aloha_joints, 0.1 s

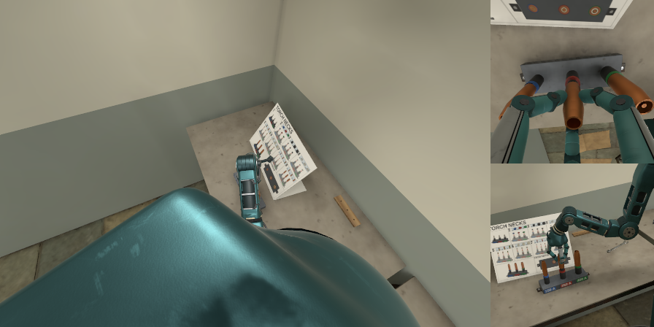R joints -55 9 108 -11 -79 -165, 325 319 144, -1 -1 -100, -78 -62 2, 20, tips 0 -17 152, 17 10 151, -16 9 152. Torso joints 837. Base. Camera 74 53 867, 34 40 -85, 76 -65 0
[-0.965, 0.158, 1.881, -0.188, -1.383, -2.874, 0.13, 0.000, -0.017, 0.152, 0.017, 0.010, 0.151, -0.016, 0.009, 0.152, 0.837, 0.000, 0.000, 0.000]

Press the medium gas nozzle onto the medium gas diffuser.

[-0.965, 0.150, 1.859, -0.189, -1.354, -2.868, 0.19, 0.000, 0.016, 0.129, -0.021, -0.013, 0.118, 0.022, -0.013, 0.118, 0.837, 0.000, 0.000, 0.000]
